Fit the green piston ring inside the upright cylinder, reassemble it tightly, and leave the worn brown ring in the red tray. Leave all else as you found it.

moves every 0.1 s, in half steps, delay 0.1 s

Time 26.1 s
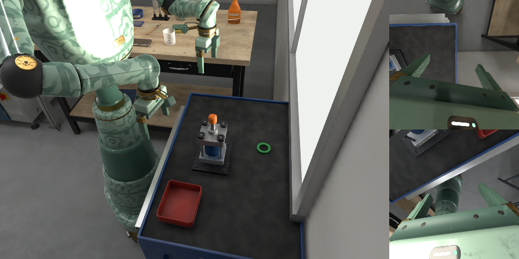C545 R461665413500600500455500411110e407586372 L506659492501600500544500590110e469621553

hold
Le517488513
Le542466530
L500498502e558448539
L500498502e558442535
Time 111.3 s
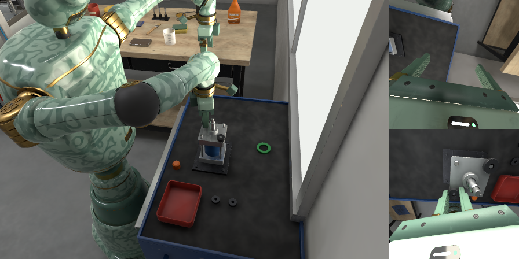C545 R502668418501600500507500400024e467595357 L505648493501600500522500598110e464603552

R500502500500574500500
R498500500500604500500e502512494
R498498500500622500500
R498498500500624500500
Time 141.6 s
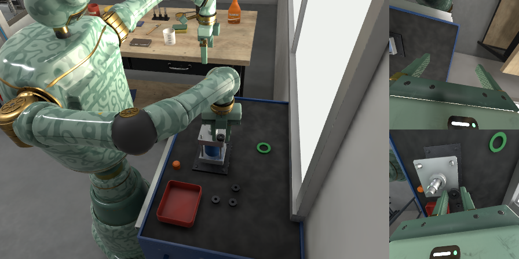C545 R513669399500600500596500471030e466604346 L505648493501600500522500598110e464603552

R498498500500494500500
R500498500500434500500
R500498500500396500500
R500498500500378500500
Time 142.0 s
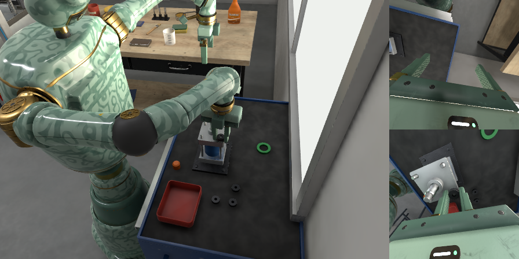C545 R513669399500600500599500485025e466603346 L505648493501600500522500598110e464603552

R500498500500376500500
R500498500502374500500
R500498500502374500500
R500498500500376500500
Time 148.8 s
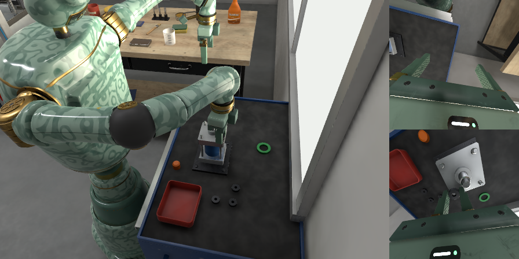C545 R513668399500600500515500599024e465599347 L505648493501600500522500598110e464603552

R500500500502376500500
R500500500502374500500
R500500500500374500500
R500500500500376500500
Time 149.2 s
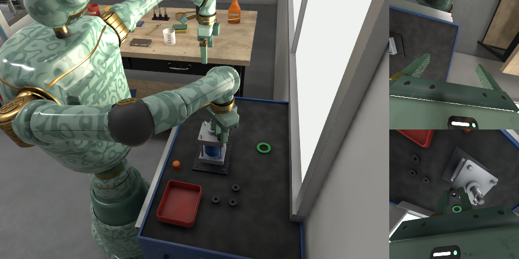C545 R513668399500600500432500574024e465598348 L505648493501600500522500598110e464603552

R500500500500374502500
R500500500500374502500
R500500500502376502500
R500500500502376502500
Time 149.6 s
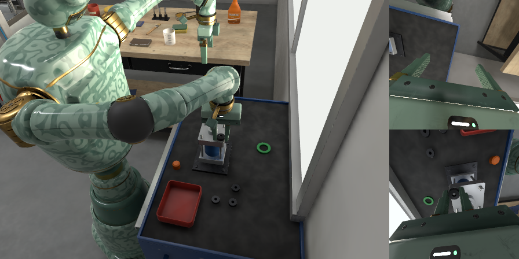C545 R513668399501600500400500492024e465597348 L505648493501600500522500598110e464603552

R500500500500376500500
R500500500500376500500
R498500500500376502500
R498498498500384500500
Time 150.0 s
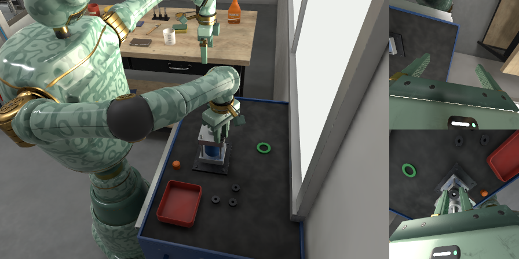C545 R513668399500600500444500417024e465596348 L505648493501600500522500598110e464603552

R498496500500424500500
R500492500500470500500
R500494500
hold
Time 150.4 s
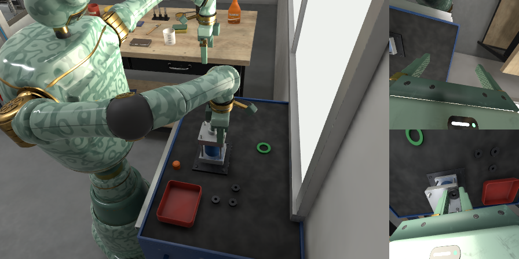C545 R513667399500600500485500401024e465595348 L505648493501600500522500598110e464603552

hold
R498482498
R496466492500504500500
R491470472500506500500
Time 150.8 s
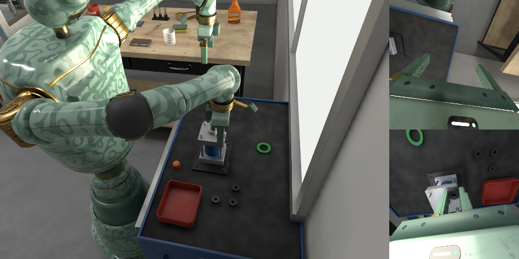C545 R513665399500600500485500401024e464593348 L506649493501600500522500598110e464603552

R483492449500510500500
R478526427500514500500
R474558417500516500500
R478588429500518502500
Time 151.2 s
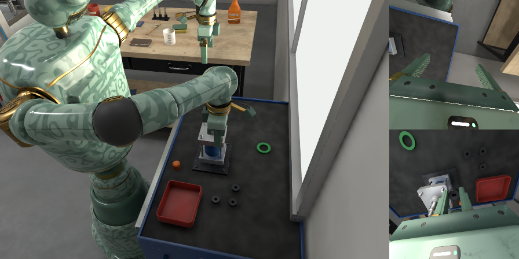C545 R510666387501600500477500403024e459594336 L505648493501600500522500598110e464603552

R483606447500518502500
R488610467500518500500
R493604482500516498500
R496580494500512498500
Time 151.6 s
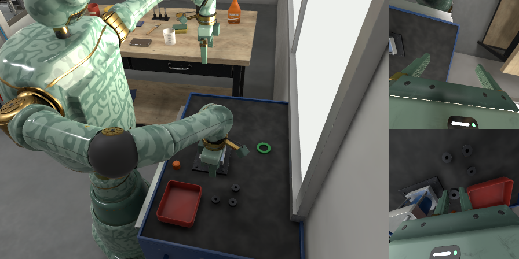C545 R507688377500600500464500407024e459607331 L506649493501600500522500598110e464603552

R498556498500508500500
R498536500
R498524500
R500512500
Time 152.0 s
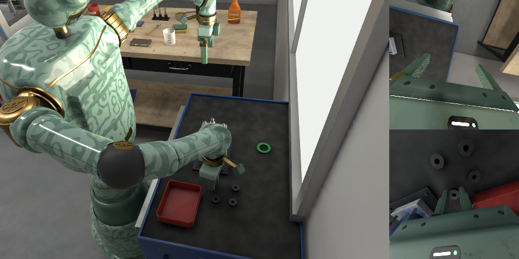C545 R506700376499600500460500408024e460613331 L505648493501600500522500598110e464603552

hold
hold
R500500500
R500502500
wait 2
R500500500
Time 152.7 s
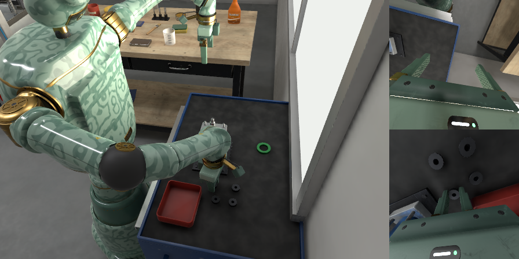C545 R507701376500600500460500408024e460613332 L505649493501600500522500598110e464602552

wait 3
R498500500500500500515
hold
hold
R500498500
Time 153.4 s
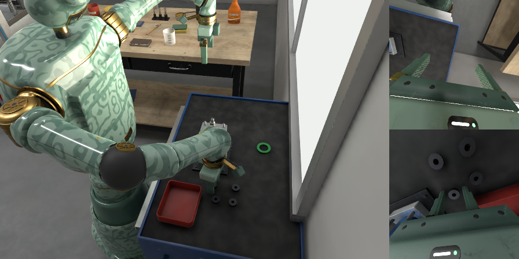C545 R507701376500600500460500408039e460613332 L505648493501600500522500598110e464603552

hold
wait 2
R498480500
R498456500500498498500
R500422502500496498500
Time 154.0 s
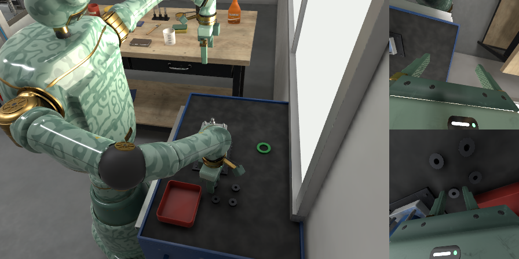C545 R507696376500600500460500408039e460610331 L506649493501600500522500598110e464603552

R498396506500494500500
R499376510500492502500
R499368518500490502500
R500370530500490500500
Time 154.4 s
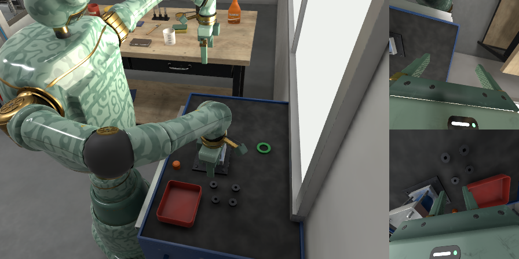C545 R507672379500600500465500406039e457596330 L505648493501600500522500598110e464603552

R500374544498492500540
R501388566498492502540
R501408588500492502540
R503454600500492500524
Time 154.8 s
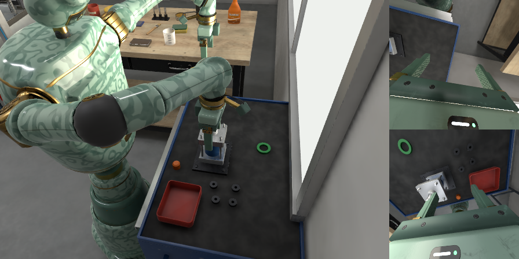C545 R507649392500600500471500404081e457584340 L505648493501600500522500598110e464602552

R501502598500492500500
R500552574500492500500
R500584544502492500500
R499580518
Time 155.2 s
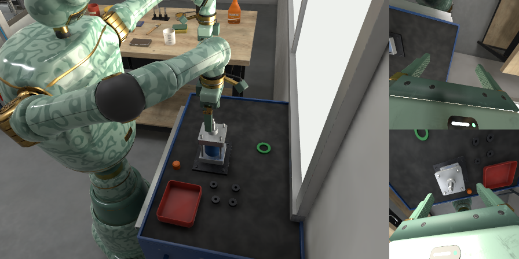C545 R507657408500600499477499403102e463589352 L505649493501600500522500598110e464602552

R500558506
R500530502500498498500
R498510500
hold
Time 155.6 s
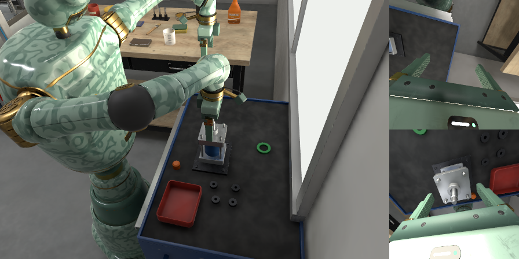C545 R507665408500600500478500402102e465593352 L505648493501600500522500598110e464602552

hold
hold
hold
R500506500
R502516500
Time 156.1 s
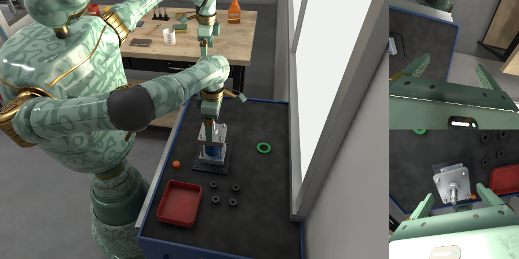C545 R507665408500600500478500402102e465593352 L505648493501600500522500598110e464603552

R502528500
R500534500
R498532500
R498522500
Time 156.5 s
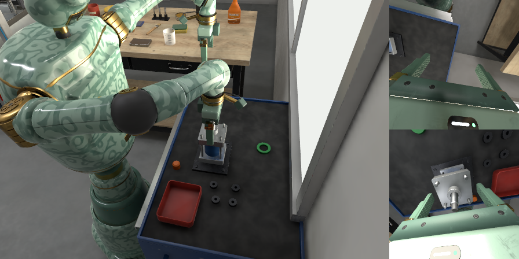C545 R508671408500600500478500402102e466597352 L505649493501600500522500598110e464603552

R498510500
hold
hold
R500500500500500500471
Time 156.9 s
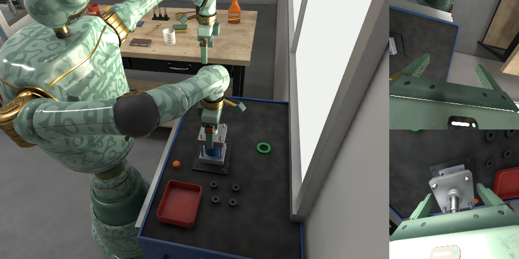C545 R508673408500600500478500402102e466598352 L505648493501600500522500598110e464603552

hold
hold
hold
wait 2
R500482500
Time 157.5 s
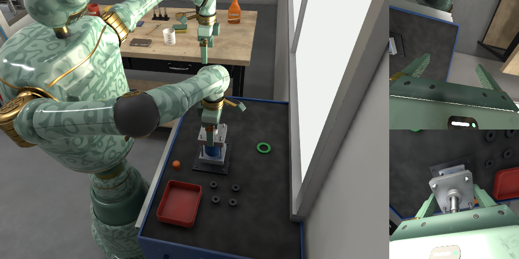C545 R508673408500600500478500402083e466598352 L505648493501600500522500598110e464603552

R500462500
R500446500
R498436500
R498426500
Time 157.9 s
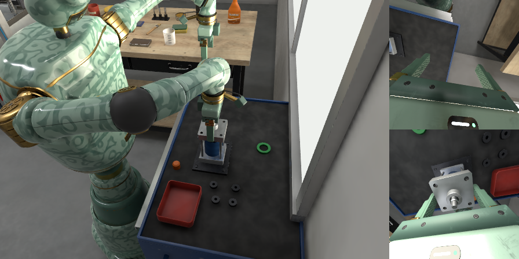C545 R508664408500600500478500402083e465593352 L505648493501600500522500598110e464603552

R500414500500502500500
R500402500500510500500
R502392496500520500500
R511382489500532500500
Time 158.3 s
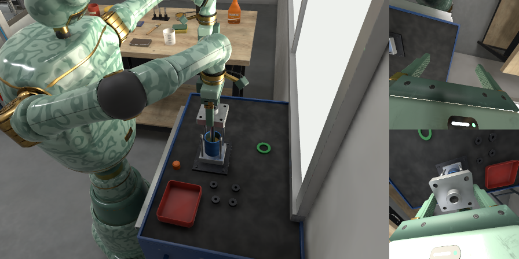C545 R508645408500600500471500404083e461582353 L506649493500600500522500598110e464603552

R521380477500540500500
R542406456500542500500
R559444435500542500500
R572496420500542500500
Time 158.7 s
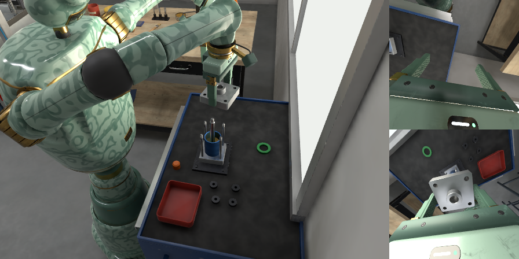C545 R516626399500600501445500417083e458576356 L505648493501600500522500598110e464602552

R575538410498544500500
R561564403498544500500
R543572398498544498500
R516574393498544498500
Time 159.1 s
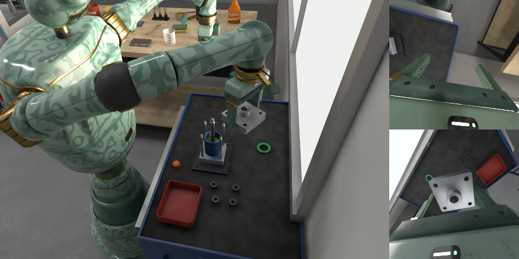C545 R529636380500600500421500438083e462585353 L506649493501600500522500598110e464603552

R490572389500544498500
R466572392500544500500
R451572399500544500500
R448582413500544500500
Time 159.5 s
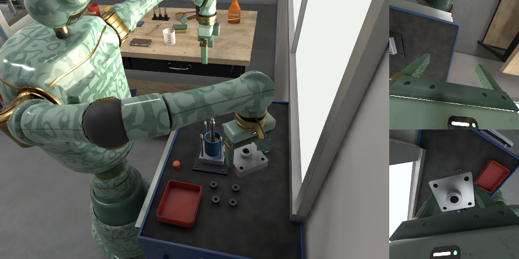C545 R524652358500600500406500466083e456591333 L506648493501600500522500598110e464603552

R454596427500544500500
R463610444500544500500
R472618458500542502500
R481618473500542500500
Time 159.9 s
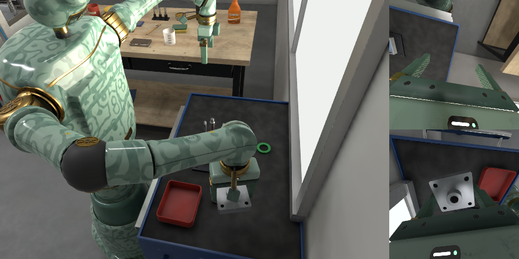C545 R516675345500600500400500498083e451602320 L505648493501600500522500598110e464603552

R487612485500540500500
R492588494500530500500
R496564498500520500500
R500540500
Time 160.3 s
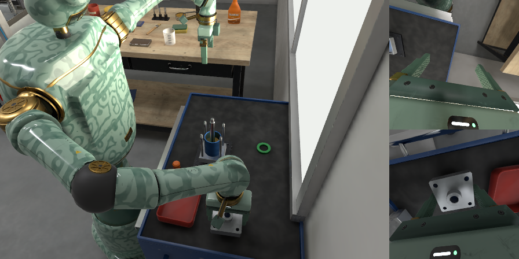C545 R515695342500600500402500520083e452613319 L506648493501600500522500598110e464603552

R500524500
R500510502
hold
R498498500500502500500
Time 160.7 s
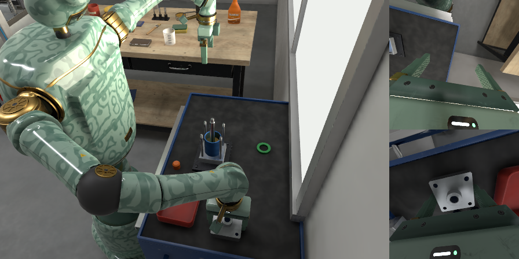C545 R515699342500600500402500521083e452615320 L505648493501600500522500598110e464602552

R498498500
hold
R498500500500500500518
hold
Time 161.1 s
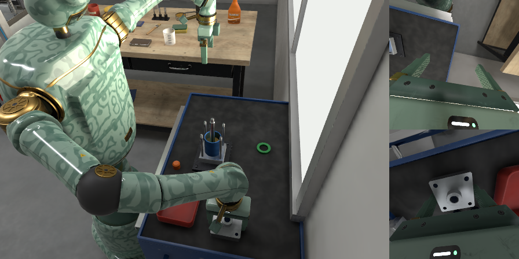C545 R515699342500600500402500522085e452615320 L505648493501600500522500598110e464603552

hold
hold
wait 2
R500482500
R500464502500498500500
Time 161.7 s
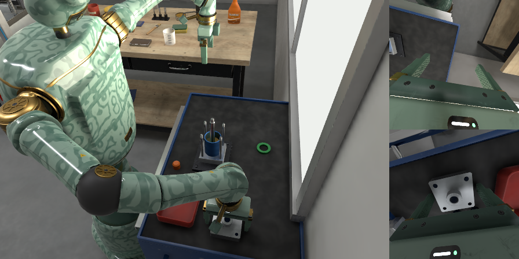C545 R515698342500600500402500522101e452615320 L505649493501600500522500598110e464603552

R497450514500494500500
R494448532500486500500e502460506
R493434556500478500500
R492424578500472500460
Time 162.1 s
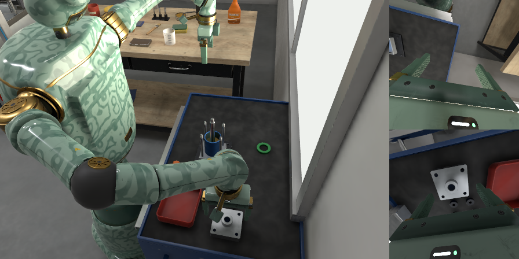C545 R514687349500600500401500513101e452607321 L505649493501600500522500598110e464603552

R489416594500468500460
R487414599500466500460
R487416599500466502469
R489418602500466502500
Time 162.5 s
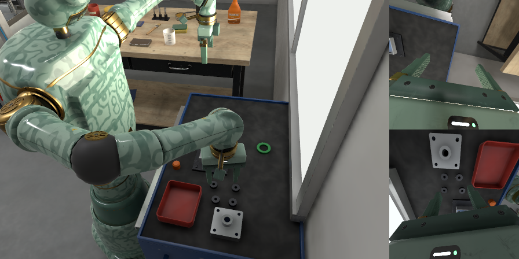C545 R512669369500600500401500489033e455596328 L505648493501600500522500598110e464603552

R489420604500468500500
R488424606500468500500
R486430609500466500500
R486444609500466500500
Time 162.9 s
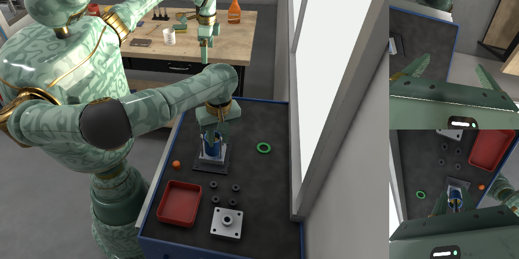C545 R510654391500600500406500466032e459587341 L505648493501600500522500598110e464603552

R487476599502470500500
R490510582502476502500
R493532548500482502500
R497536520500488500500
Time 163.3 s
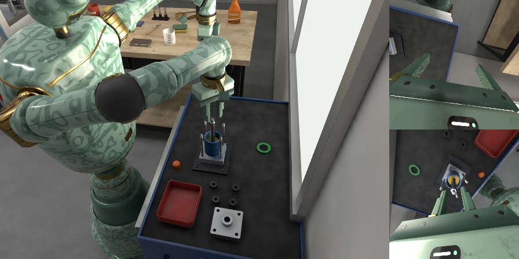C545 R508653408499600499414499449032e463587353 L505649493501600500522500598110e464603552

R500524504502494498500
hold
hold
hold
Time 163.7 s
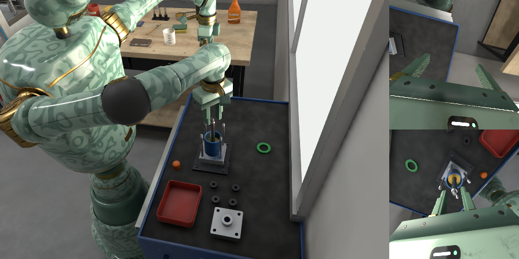C545 R508656408500600500415500447032e464589352 L505648493501600500522500598110e464603552

R498508500
R496518500
R496530500
R498536500
R498532500
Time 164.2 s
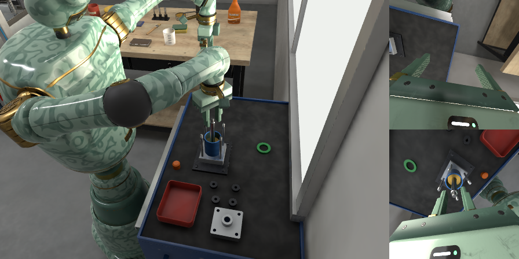C545 R507661408500600500415500447032e465592352 L505648493501600500522500598110e464603552

R498522500
R500512500
R500504500
hold
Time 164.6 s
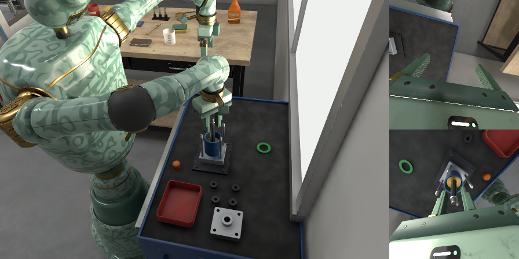C545 R507665408500600500415500447032e465594352 L505648493501600500522500598110e464603552

R498498500500498500476
hold
R500498500500500500500
hold
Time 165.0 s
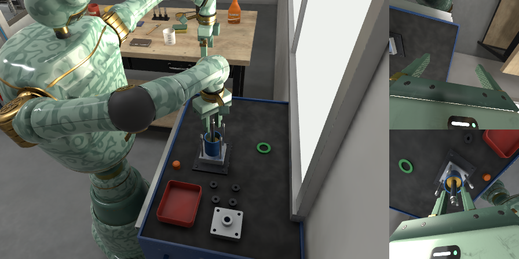C545 R507665408500600500416500446032e465594352 L505648493501600500522500598110e464603552

hold
R498500500
hold
hold
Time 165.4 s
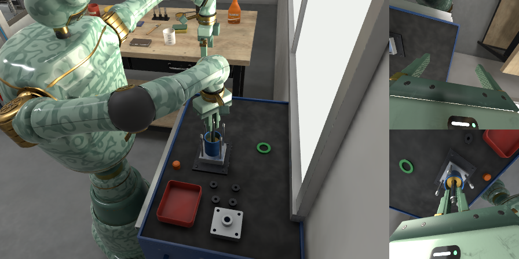C545 R507665408501600500416501446015e465594352 L505648493501600500522500598110e464603552

hold
hold
R498480500 L496506492502486504500
R498460500 L491514482501468510500
R500438500 L486522467499448516500
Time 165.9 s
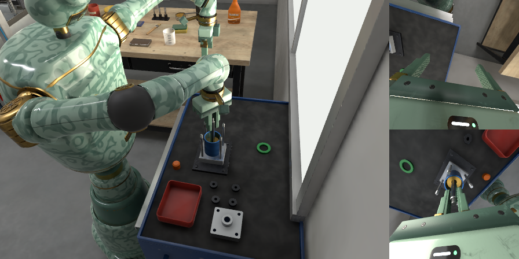C545 R507662408500600500416500446015e464592352 L505650491497600501512500599110e465602550

R498422500 L480530457499430518500
R498414500500494500500 L479538451497418522500
R498410502500484500500 L479542447493412522500
R498396504500468500500 L481542447489412521500
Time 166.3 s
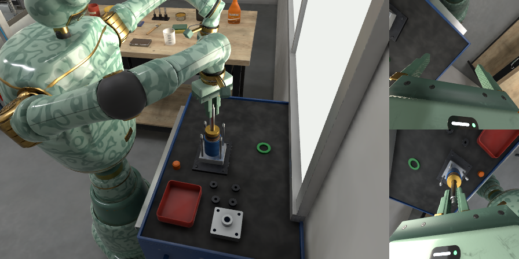C545 R507646408499600500418500442015e461583353 L501658482484598493457500590110e470601546

R495382510500456498500 L481542447485416519500
R487380519500452498500 L481542445477428521500
R478392533500454498500 L481546443469440524460
R467436548500458500500 L481546441459454526500
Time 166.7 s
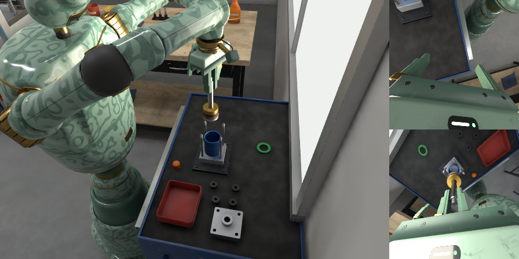C545 R505622412500600500441500419015e456572359 L497667470478592468418499557108e470606547

R461488562500460500500 L481546439451466525500
R456542568500456500500 L483546437447470525500
R454580568500450500500 L485544439447472521500
R459602560500448502500 L489542447449472517500
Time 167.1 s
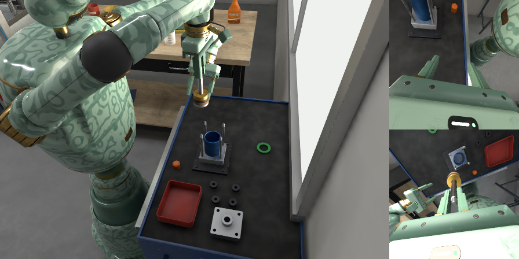C545 R496628426501600500470500405015e458573365 L494677457473570434407499536070e468618550

R463610550500448502500 L490536455453474512500
R472618539500448500500 L494528468466480506500
R478622529502448500500 L497518480478486503500
R485616517502452502500 L499508490488494501500
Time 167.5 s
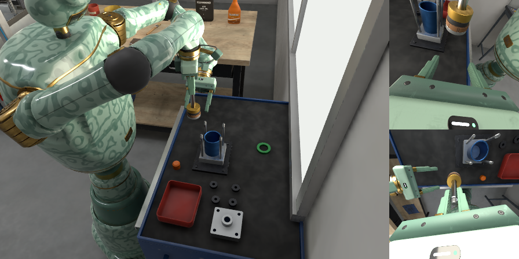C545 R491653435501600500507500400015e465585368 L493683450480549415403500523070e466626551

R489608509500456502500
R494586506498466500500
R496560502500476500500
R498538500500488500500
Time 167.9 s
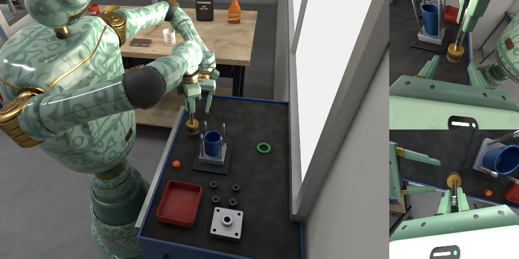C545 R490672437500600500532500405015e468596371 L493684449480547414402500522070e466627551

R498524498
R498510498
R498502500
hold
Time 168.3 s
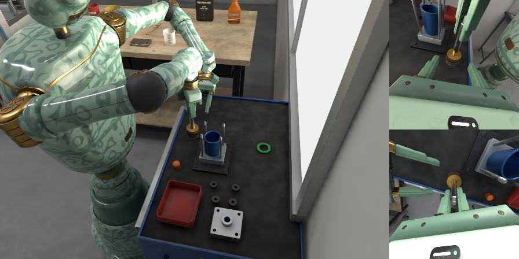C545 R489675436500600500534500406015e469598371 L492683449480547414402500522070e466627551

hold
L495506486e502514496
L491512472e509524488
L488520459
